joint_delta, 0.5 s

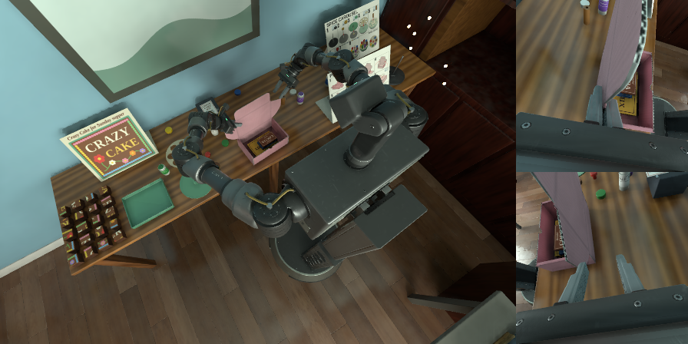R joints 80 19 -120 30 -34 64 40, 687 -218 191, -2 72 -69, 100 2 -1, 44. L joints 78 22 -100 62 -39 30 49, 639 71 199, 1 -72 -69, -100 -1 0, 2. Torso joints 879. Base. Camera -60 349 1219, 37 -18 -91, -56 -83 -6

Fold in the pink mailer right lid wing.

R491584641736431293491526 L500499498496499505498498 B500500500
